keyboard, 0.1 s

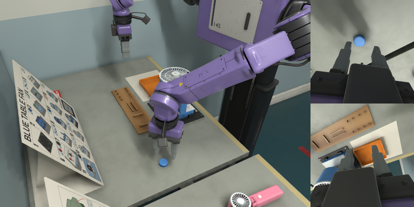R -119 461 933, 1 100 0, -21 0 98, 40. L 34 609 540, 1 100 0, 95 -1 -32, 45. Base. Camera 668, 0 61 79, 100 0 0

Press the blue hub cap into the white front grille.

-
